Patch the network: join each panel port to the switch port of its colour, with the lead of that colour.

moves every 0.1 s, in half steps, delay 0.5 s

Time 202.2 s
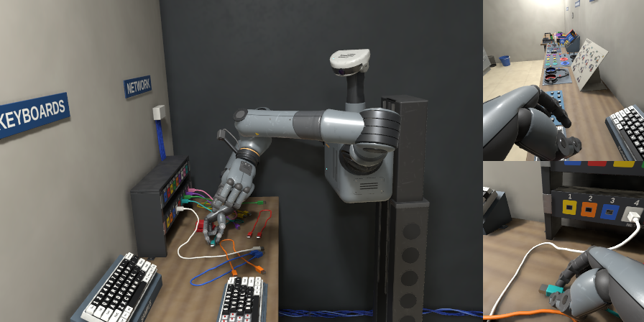C514 R473657609498584446401506513000t525539623i525564625m506544575r487540567e524567700 L485591513446584494489500599009t525472624i525436625m506457575r487460567e578542489

R488418579500542500500e550462537
R488428587500546500500
R487436593502548500500
R489448598502550500500
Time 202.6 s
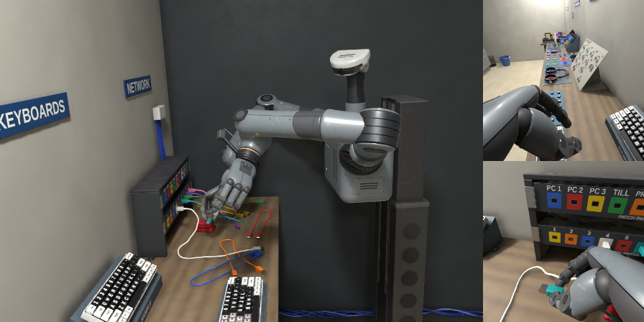C514 R471636616490584446403505525000t525539623i525565626m506544575r487540567e530554705 L485591513446584494489500599009t525472624i525436625m506457575r487460567e578542489

R489456598502552502500
R489464598502552502500
R489470598502554500500e521490508
R489478598502554500500e512490502
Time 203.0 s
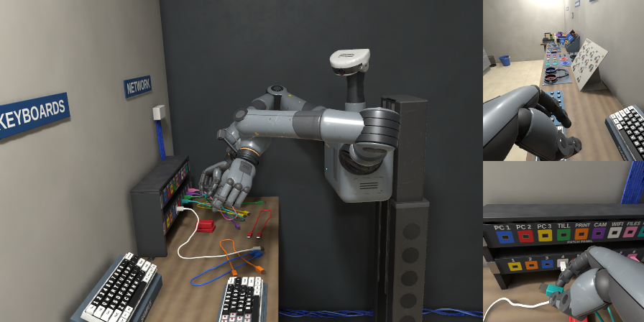C514 R468619633474584452416505554000t525539623i525565626m506544575r487540567e540545713 L485591513446584494489500599009t525472624i525436625m506457575r487460567e578542489

R489484598504554501500
R488492591504552499500
R484500589502552498500
R481508584502552500500
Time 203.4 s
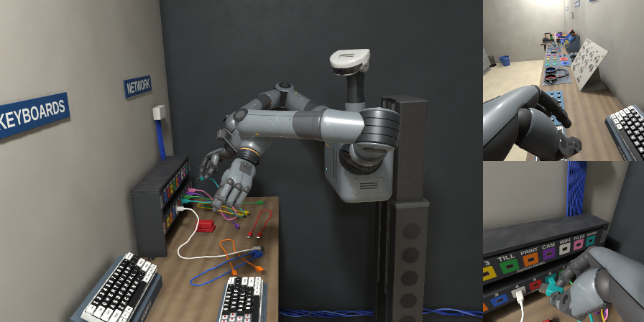C514 R465610654457584466442503581000t525539623i525565626m506544575r487540567e549543719 L485591513446584494489500599009t525472624i525436625m506457575r487460567e578542489

R478516575504550501500
R474522554504538501500
R474524532502524500500
R483516513502512500500
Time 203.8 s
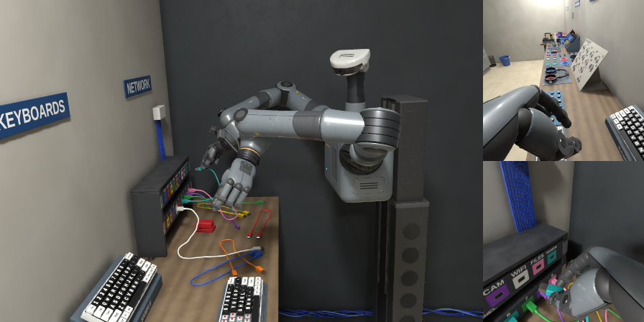C514 R462607675448584486477502597000t525539623i525565626m506544575r487540567e550542719 L485591513446584494489500599009t525472624i525436625m506457575r487460567e578542489

hold
R502500500
hold
hold
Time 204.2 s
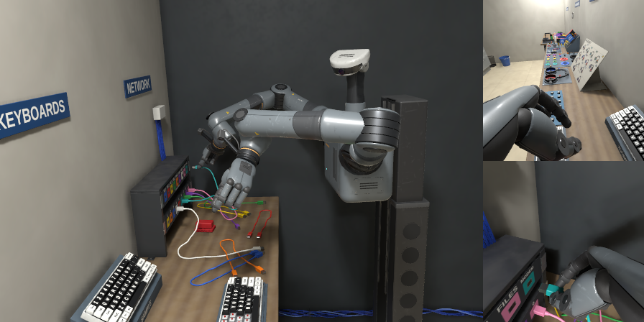C514 R457611690446584505509500600000t525539623i525565626m506544575r487540567e545544717 L485591513446584494489500599009t525472624i525436625m506457575r487460567e578542489

R492500497507502497500
R485500493513504496500
R483498493515504497500
R485498493515504497500
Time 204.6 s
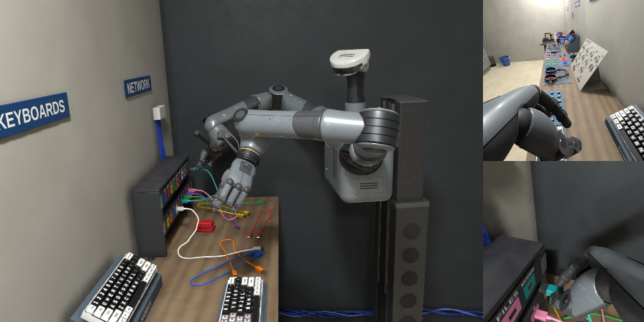C514 R456612691446584507512500599000t525539623i525565626m506544575r487540567e542545715 L485591513446584494489500599009t525472624i525436625m506457575r487460567e578542489

R489498496
R490500500
R491500503
R492500501
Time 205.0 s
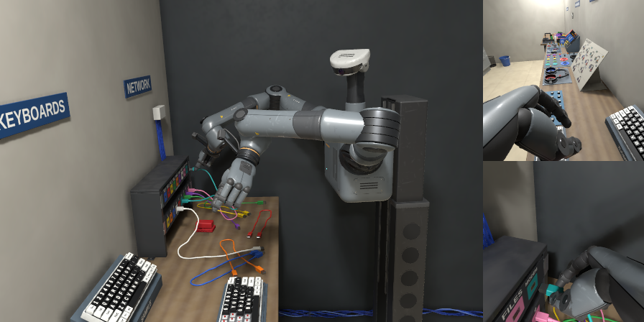C514 R454612690448584513514494599000t525539623i525565626m506544575r487540567e539545712 L485591513446584494489500599009t525472624i525436625m506457575r487460567e578542489

R490500500
R490500500
R492500501
R494500499
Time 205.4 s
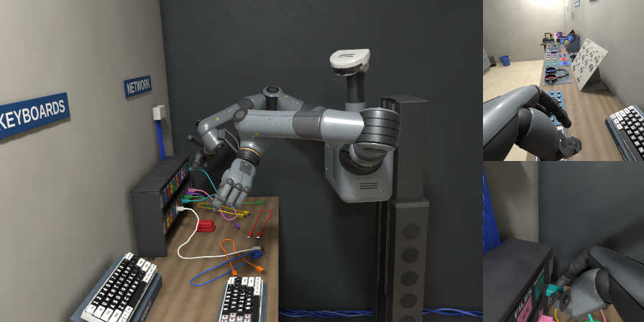C514 R451612690449584518515488598000t525539623i525565626m506544575r487540567e535546708 L485591513446584494489500599009t525472624i525436625m506457575r487460567e578542489

L500500500
hold
hold
R492500499
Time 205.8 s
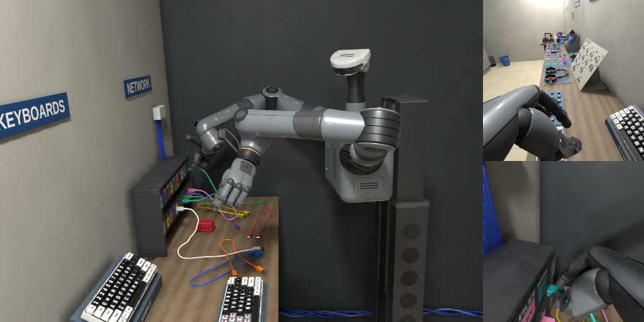C514 R450612690449584518516488598000t524539623i525565626m506544575r487540567e535546708 L485591513446584494489500599009t525472624i525436625m506457575r487460567e578542489

R488500500
hold
R492502501
hold
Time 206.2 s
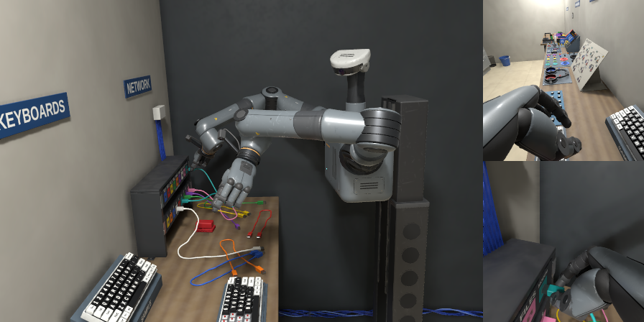C514 R450612690449584518516488598000t524539623i525565626m506544575r487540567e535546708 L485591513446584494489500599009t525472624i525436625m506457575r487460567e579542489

hold
hold
Rt500493502i500499499
Rt503478501i500499498
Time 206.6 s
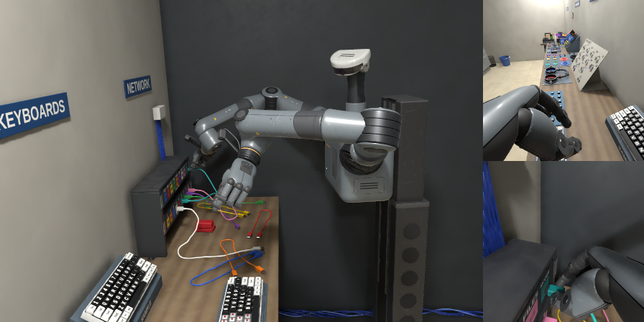C514 R449612690449584518516488598000t524540623i525565626m506544575r487540567e534547707 L486591513446584494489500599009t525472624i525436625m506457575r487460567e579542489

Rt506478500i500499498
Rt503479499i500498498
Rt499497500i500497499
Rt497505500i500496500
Rt498509501i500495501
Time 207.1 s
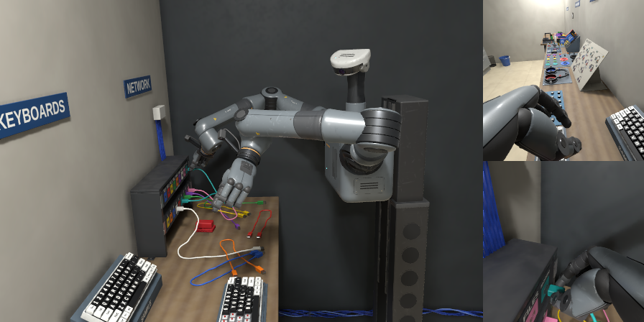C514 R449612690449584518516488598000t524539623i525565626m506544575r487540567e534547707 L486591513446584494489500599009t525472624i525436625m506457575r487460567e579542489

Rt499506500i499493500
Ri499494500
R500500498
Ri500497499
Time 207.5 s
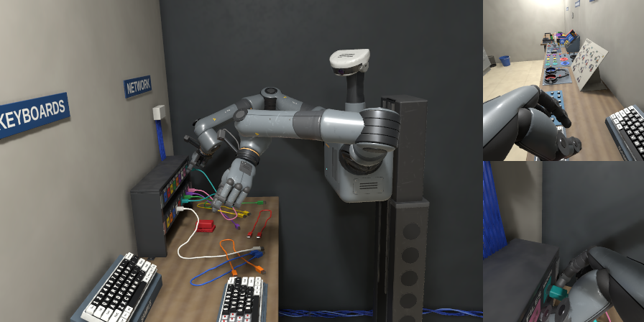C514 R448612690449584518515488598023t527515624i525565624m506544575r487540567e534547707 L485591513446584494489500599009t525472624i525436625m506457575r487460567e579542489

R499500496i500499498
R501502496i500504499
R508504499494496501500i501505499 L500500498
R519504506487492504500i500503499e530492528
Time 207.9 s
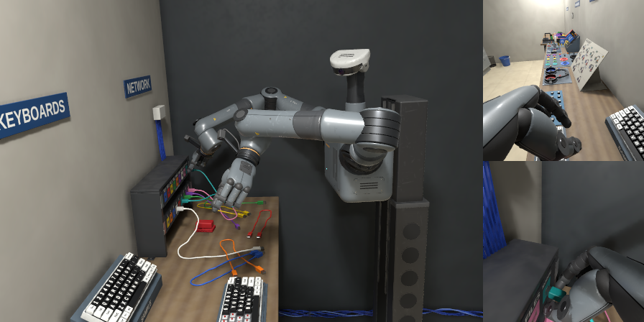C514 R448612690449584518516488598013t525524624i525562625m506544575r487540567e534547707 L485591513446584494489500599009t525472624i525436625m506457575r487460567e578542489

R526506511485492505500i500500499 L502498502
R526506511485492503500t500501500i500498500
R515504507t500502500i500497501
Rt500503500
R500500498500500500500 L498502498
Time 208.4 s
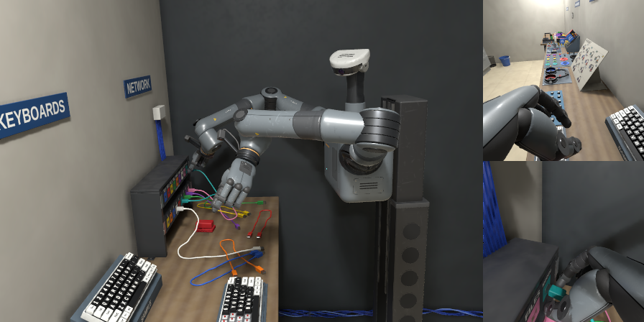C514 R448613690448584516514490598014t525524624i525566624m506544575r487540567e535547708 L485591512446584494489500599009t525472624i525436625m506457575r487460567e579542489

hold
Rt500501500
hold
R498498498
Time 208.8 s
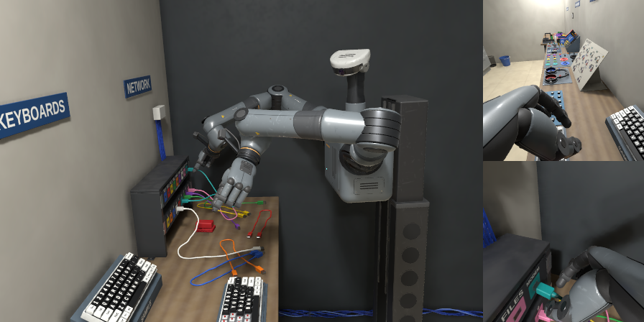C514 R453614691446584505509500600014t525525624i525566624m506544575r487540567e542546714 L486591513446584494489500599009t525472624i525436625m506457575r487460567e579542489

R497496493
R499496494
hold
hold
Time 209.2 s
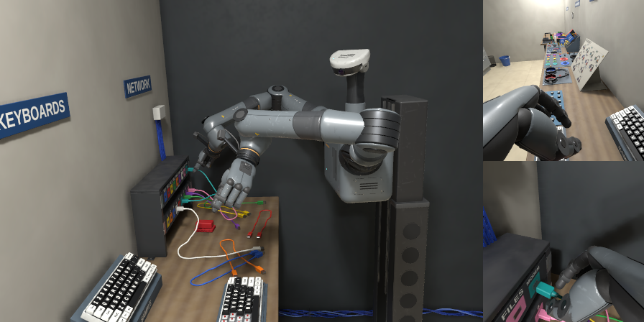C514 R453614691446584505509500600010t525527624i525564625m506544575r487540567e542546715 L485591513446584494489500599009t525472624i525436625m506457575r487460567e579542489

hold
Rt500511499i499489498
hold
Rt500509500i499489498
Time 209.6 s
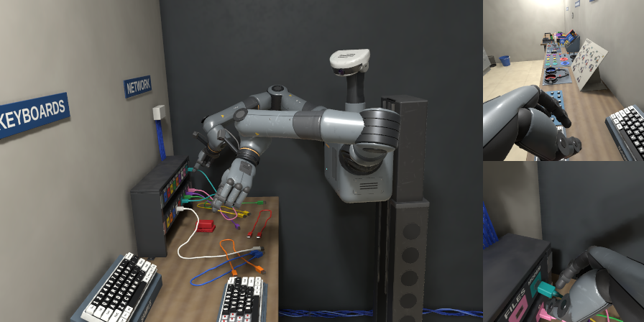C514 R453613690446584505509500600010t525528624i525564625m506544575r487540567e542545714 L485591513446584494489500599009t525472624i525436625m506457575r487460567e579542489

Rt500505500i499489497
Rt500508499i499488496
Rt500511498i499486495
Rt500514496i499484492
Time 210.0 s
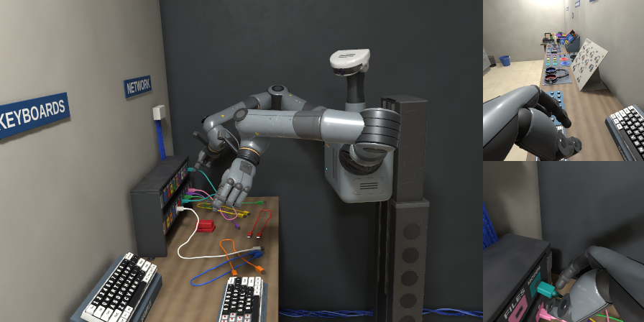C514 R453613690446584505509500600006t525530624i525561624m506544575r487540567e542545714 L485591513446584494489500599009t525472624i525436625m506457575r487460567e579542489

Rt500516494
Rt501518492i499485492
Rt500518492i499484492
L500500498
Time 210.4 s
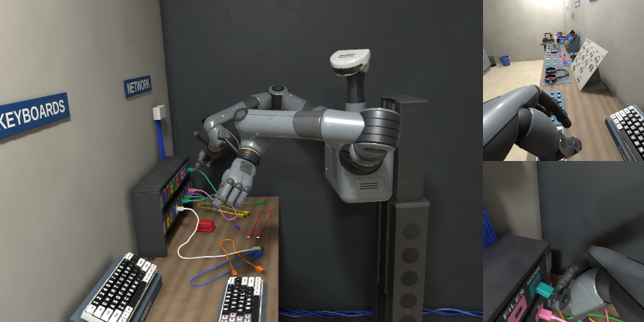C514 R453613690446584505509500600000t525536625i524554624m506544575r487540567e542545714 L485591513446584494489500599009t525472624i525436625m506457575r487460567e578542489

hold
L498500500
R493502503 L498500502
R487502504
R483502505
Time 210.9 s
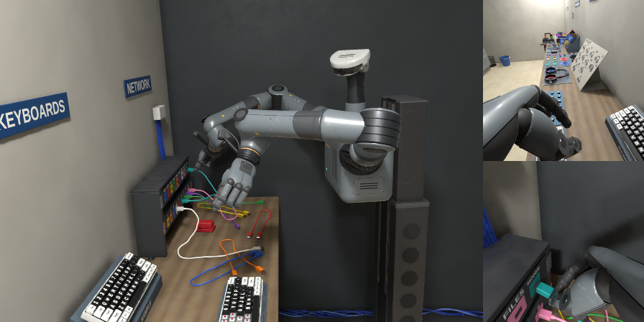C514 R453613690446584505510500600000t525537624i524554624m506544575r487540567e542545714 L485591513446584494489500599009t525472624i525436625m506457575r487460567e578542489

R478502508t501503500i500496498
R475502506t502504500i499493496
R471504503t504507499i499492496 L494504499
R467506502t506510498i499490495
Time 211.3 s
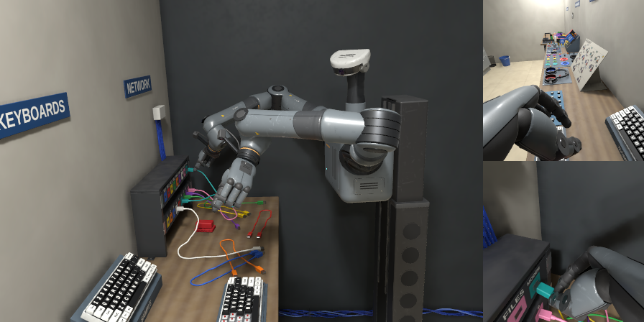C514 R453613691446584506510500600000t524537624i524554624m506544575r487540567e542545714 L485591513446584494489500599009t525472624i525436625m506457575r487460567e578542489

R467506502t507513496i499487493
R465506502t508515494i499484492
R461508503
R461508503
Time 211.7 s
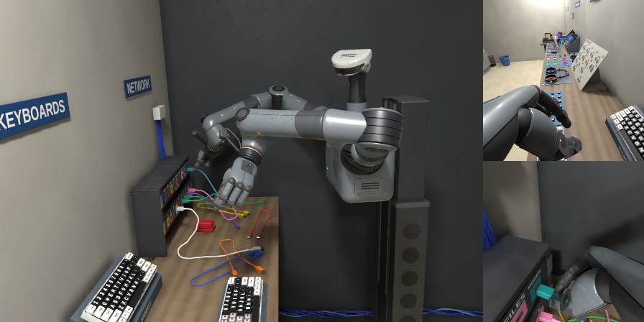C514 R452613691446584506510500600000t523536625i524553623m506544575r487540567e541546714 L486590513445584494489500599009t525472624i525436625m506457575r487460567e578542489

R463508502t502504499i499496499 L486506501
R480508498t504506498i500493498
R496508497t506509497i499491497
R498508498t507511496i499489496
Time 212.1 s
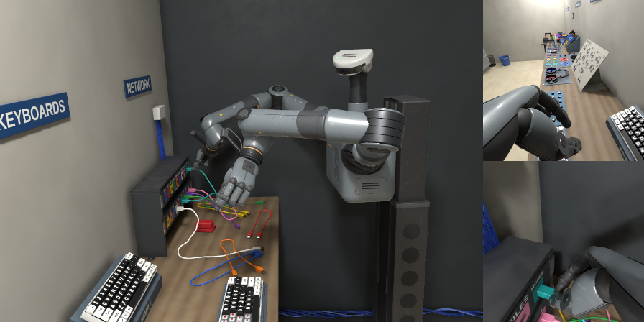C514 R451612692447584506510500600000t524537624i524554623m506544575r487540567e540546713 L487590512445583494489500599009t525472624i525436625m506457575r487460567e579542489

Rt508513496i499488496
R494506499t508515495i499486495 L498500500
L496502501
hold
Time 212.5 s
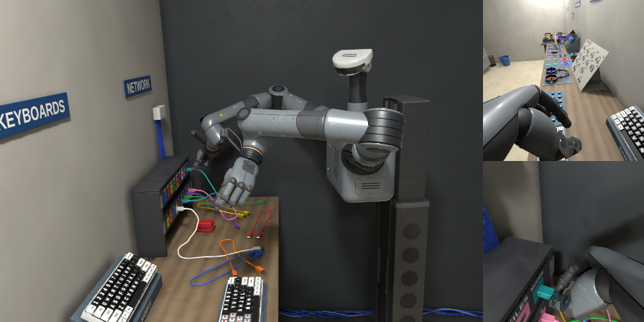C514 R451612692446584506510500600000t523537624i524554623m506544575r487540567e540546713 L486590513445584494489500599009t525472624i525436625m506457575r487460567e579542489

Rt500491500i501508500
Rt499483499
Rt500485498i501508500
Rt499487498i501508499 L498500500
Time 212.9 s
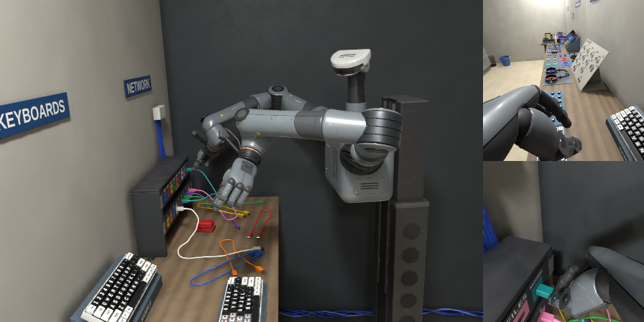C514 R452613691445584505509500600000t526538624i524554624m506544575r487540567e541546714 L486591512446584494489500599009t525472624i525436625m506457575r487460567e579542489

Rt500500501i501508500
Rt500505502i500503501
R502498500t500507501i500499501
Ri500496500
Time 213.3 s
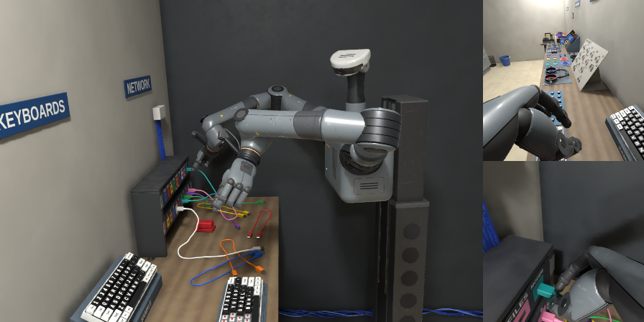C514 R451613691446584505509500600008t525528624i525560624m506544575r487540567e541546714 L485591513446584494489500599009t525472624i525436625m506457575r487460567e579542489

Rt500502500
Ri500499500
hold
hold
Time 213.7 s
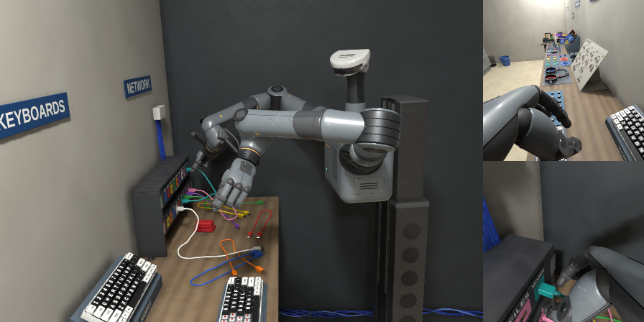C514 R451613691446584505509500600014t525525624i525567624m506544575r487540567e541546714 L485591513446584494489500599009t525472624i525436625m506457575r487460567e579542489

hold
R518488493
R536476480500498500500
R550472448498484500500
R554476414498470500500
R545486394498462500500e507482495
